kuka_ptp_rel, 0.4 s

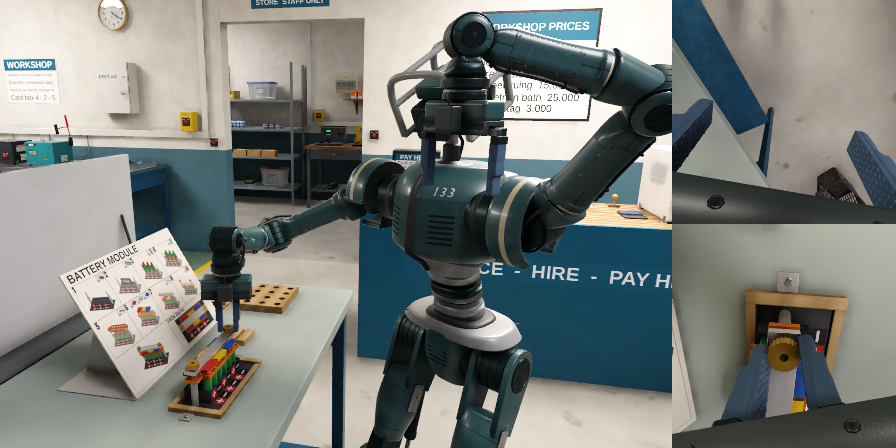R joints 49 47 -47 101 -116 104 164, 464 -272 103, 1 0 -100, -83 56 -1, 24. L joints -8 138 43 99 -36 103 -141, 330 255 494, 0 0 -100, 0 100 0, 110. Torso joints 456. Base. Camera 953 729 610, -61 -76 -23, -78 63 1

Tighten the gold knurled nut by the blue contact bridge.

R: PTP_REL {A1 -0.04, A2 -0.04, A3 0.05, A4 0.01, A5 -0.05, A6 0.04, A7 1.32}
R: GRIP(39.5)
